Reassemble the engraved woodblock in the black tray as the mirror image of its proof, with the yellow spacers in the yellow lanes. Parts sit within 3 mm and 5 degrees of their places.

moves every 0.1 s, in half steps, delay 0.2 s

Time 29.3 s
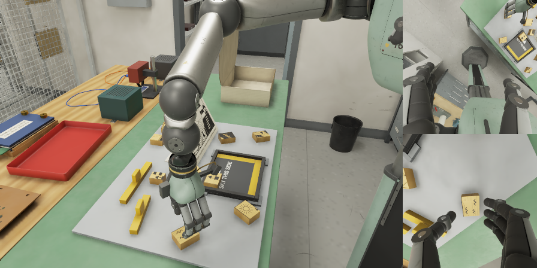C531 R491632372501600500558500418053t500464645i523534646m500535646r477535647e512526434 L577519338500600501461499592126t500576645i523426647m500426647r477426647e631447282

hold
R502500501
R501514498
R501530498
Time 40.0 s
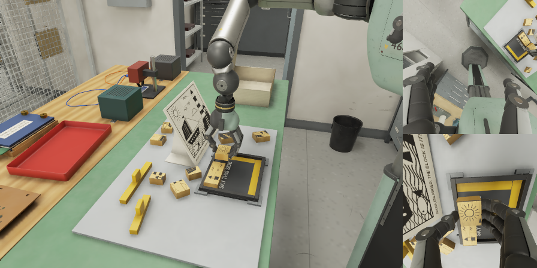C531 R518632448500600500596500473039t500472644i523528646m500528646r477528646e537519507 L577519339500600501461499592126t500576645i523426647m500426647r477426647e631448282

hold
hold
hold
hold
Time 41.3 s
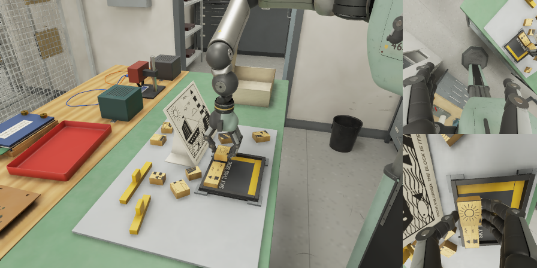C531 R518634449501600500596499472039t500472644i523528646m500528646r477528646e537520507 L577519338500600501461499592126t500576645i523426647m500426647r477426647e631448282

R495514496t500502500i500499500m500499500r500499500
R501504496t500500499i500501500m500501500r500501500
R501502498t500499500
Rt500499500
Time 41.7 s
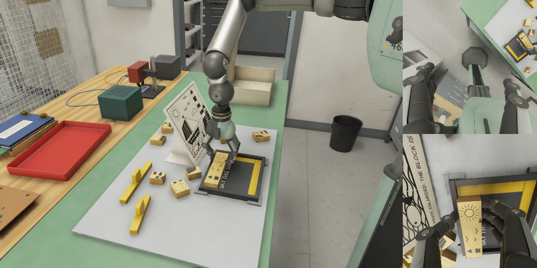C531 R516639448503600500596498472040t500471644i523529646m500529646r477529646e534522504 L577519338500600501461499592126t500576645i523426647m500426647r477426647e631448282

Rt500499500i500501500m500501500r500501500
Rt500498500i500502500m500502500r500502500
R503496500
R503482500t500497500
R503468497t500499500i500499500m500499500r500499500
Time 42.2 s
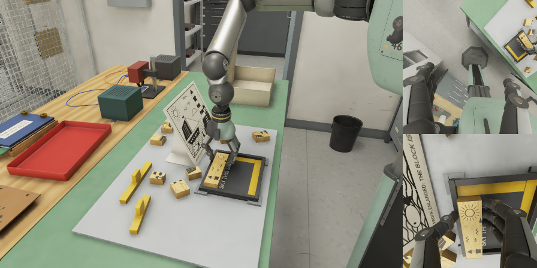C531 R516640448502600500596498472043t500470644i523531646m500531646r477531646e534522504 L577519338500600501461499592126t500576645i523426647m500426647r477426647e631448282

R500460487500490500500t500502500
R493460474502478501500t500500501
R481468451500460503500t500502500i500499500m500499500
R469478428499442502500t500500501e447484435
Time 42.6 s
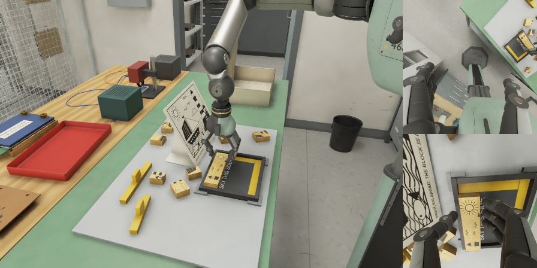C531 R516634447502600500597498475045t500468644i523531646m500531646r477531646e535521505 L577519338500600501461499592126t500576645i523426647m500426647r477426647e631448282

R452488417500428500500
R432494416499418502500t500499500
R419498431499414502500
R409498453500416503500
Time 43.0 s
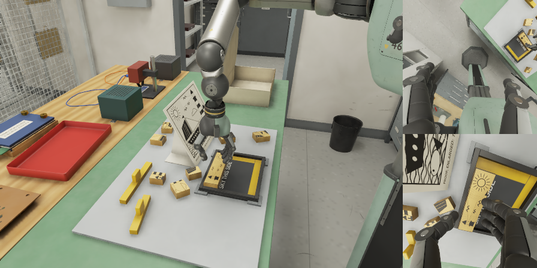C531 R510630436501600500600499508043t500469645i523530646m500530646r477530646e525517493 L577519338500600501461499592126t500576645i523426647m500426647r477426647e631448282

R398496479500414503500e469486433
R396496500499416502500e476484444
R406500516499424502500
R420504525499434504500e490510471 Le496502499
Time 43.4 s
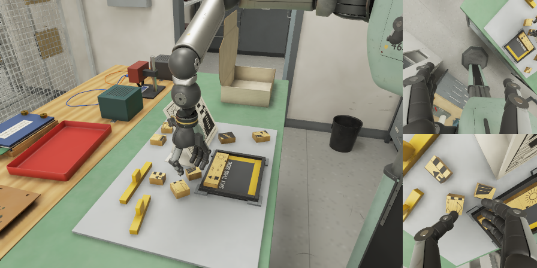C531 R491630422501600500574499567044t500468645i523530646m500530646r477530646e517515476 L577519338500600501461499592126t500576645i523426647m500426647r477426647e631448282

R447508521500454503500e497520482
R472510516499472502500e493510486
R489504507499486502500e498502490
Re498504496
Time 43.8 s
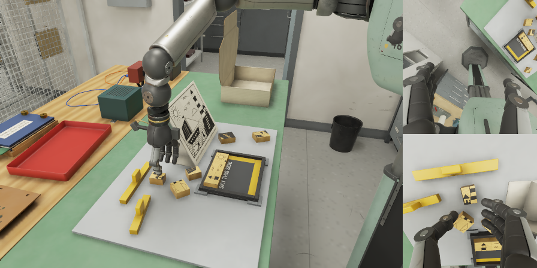C531 R471630425500600500530500595044t500468645i523530646m500530646r477530646e514516469 L577519338500600501461499592126t500576645i523426647m500426647r477426647e631448282

hold
R503500500
R501502498
R503516500502498501500
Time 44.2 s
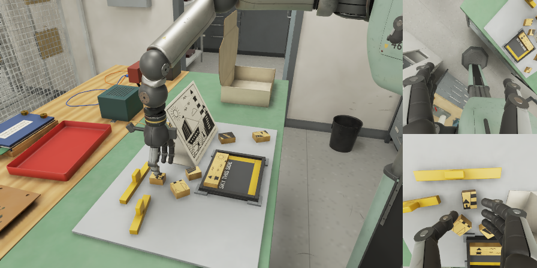C531 R468632427500600499521501598044t500468645i523530646m500530646r477530646e514516469 L577519338500600501461499592126t500576645i523426647m500426647r477426647e631448282

R504532498
R504538498
R504534501500498500500t500502500i500499500m500499500r500499500
R504524501t500505500i500495500m500495500r500495500
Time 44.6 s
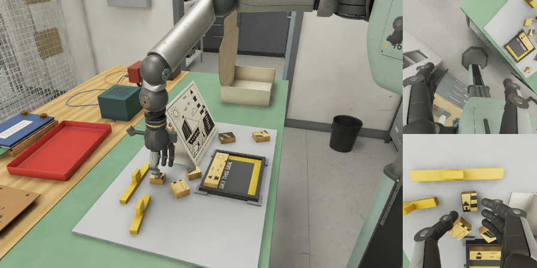C531 R468636427500600500520500598044t500468645i523530646m500530646r477530646e514519467 L577519338500600501461499592126t500576645i523426647m500426647r477426647e631448282

R504514498
R503506500t500505500i500495500m500495500r500495500
Rt500505500i500495500m500495500r500496500
Rt500502500i500499500m500499500r500499500
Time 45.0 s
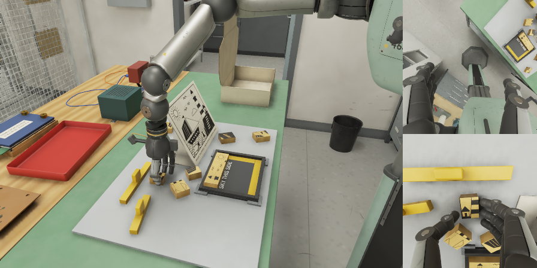C531 R469642426500600500519500598037t500471645i523527646m500527646r477527646e514523465 L577519338500600501461499592126t500576645i523426647m500426647r477426647e631448282

R503498500t500507498i500497499m500497499r500497499
R503494500t500515495i500493498m500493498r500493498
R503480500t500520492i500490497m500490497r500491497
R504462498t500516494r500493498
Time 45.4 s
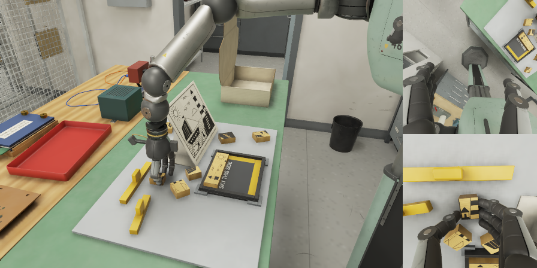C531 R469642427500600500519500598031t500475645i523524646m500524646r477524646e514523465 L577519338500600501461499592126t500576645i523426647m500426647r477426647e631448282

R517450498502502501500t500514495i500489497m500487497
R534444494t500512496i500490497m500487497r500499500
R560452487500502500500t500511497i500490498m500488497r500500501
R585466482500504500500t500510497i500491498m500489497r500501501
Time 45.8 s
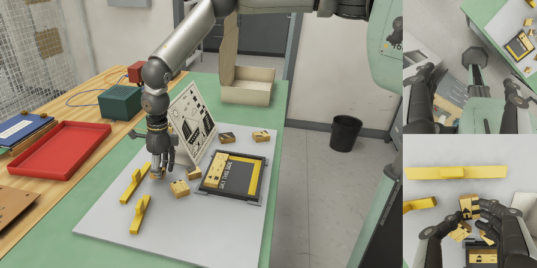C531 R469637426500600500520500598028t500479643i523523646m500525646r477516644e514519468 L577519338500600501461499592126t500576645i523426647m500426647r477426647e631448282

R606482478501506498500t500510497i500492498
R618494476501506498500t500509497m500490497r500501500e508496522
R623500474500506500500t500508498i500493499m500491498r500502501e505500512
R620500474498506499500t500507498e503502503
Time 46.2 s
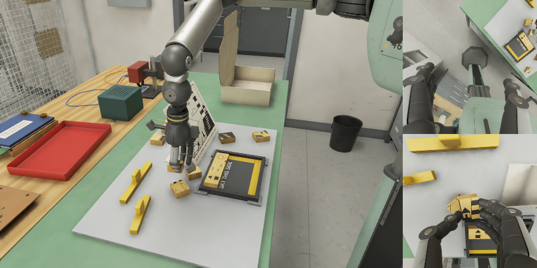C531 R487628423499600501523500597029t500478644i523523646m500524647r477516644e517514477 L577519338500600501461499592126t500576645i523426647m500426647r477426647e631448282

R610504477500506497500i500494498m500492498e495510493
R595512480501506498500t500507498r500501500
R567518485500504500500t500506498i500495498m500493498r500501500
R540518492t500506499r500502500
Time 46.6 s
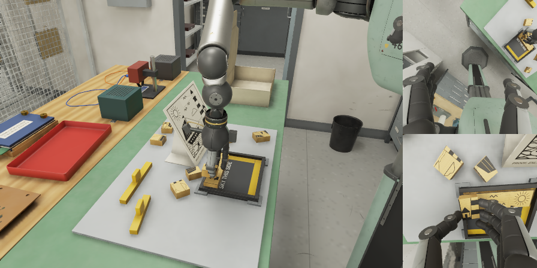C531 R512628418500600501528500596029t500477644i523523647m500524647r477518645e518515478 L577519338500600501461499592126t500576645i523426647m500426647r477426647e631448282

R518512497i500495499r500501500
Rt500507498
hold
hold
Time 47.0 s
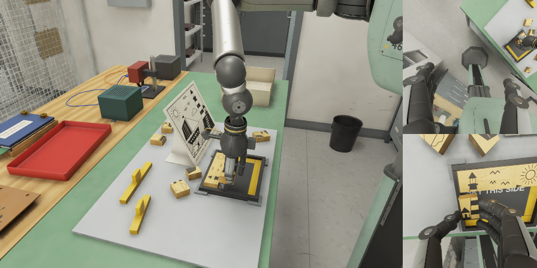C531 R522632415499600501529500596029t500476645i523523646m500524646r477519645e517518476 L577519338500600501461499592126t500576645i523426647m500426647r477426647e631448282

hold
R503500500500506500500
R503506500500510500500
R503518500
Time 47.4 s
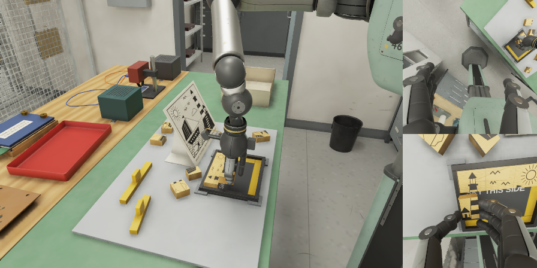C531 R522632416500600501530500595029t500477645i523523646m500524646r477519645e517518476 L577519338500600501461499592126t500576645i523426647m500426647r477426647e631448282

R501526498500502500500t500505499i500496499m500495499
R498528499t500502500i500499500m500498500
R493522496t500499500i500501500m500501500
R497514497r500501500
